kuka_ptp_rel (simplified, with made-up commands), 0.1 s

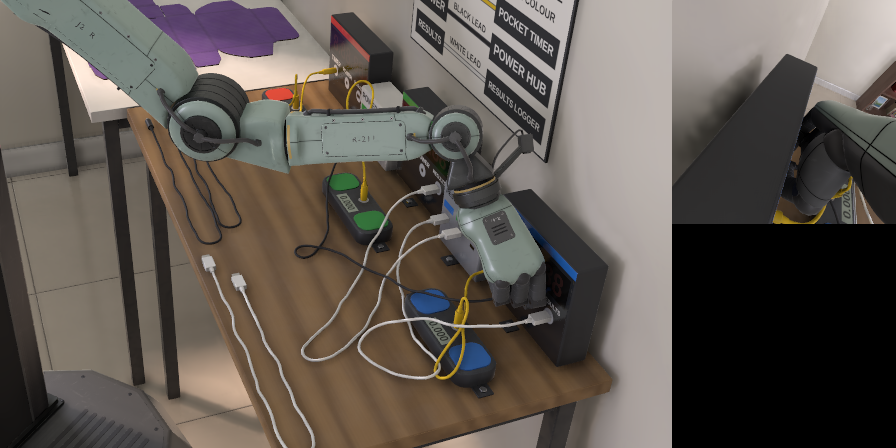R joints -18 41 57 -21 -73 70, 809 192 839, 10 28 -96, 72 -69 -12, 0, tips 19 44 129, 24 66 133, 8 54 76, -14 52 67. Torso joints 620. Base. Camera 1006 -901 1702, -34 75 -57, 90 43 4

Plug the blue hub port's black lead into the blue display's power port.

PTP_REL {A1 0.20, A2 -0.61, A3 1.39, A4 0.19, A5 -0.62, A6 -0.47}
GRIP(0.5)
SET_thumb({thumb_x -4.2, thumb_y -14.0, thumb_z 9.0})
SET_index({index_x -3.0, index_y 14.0, index_z 11.0})
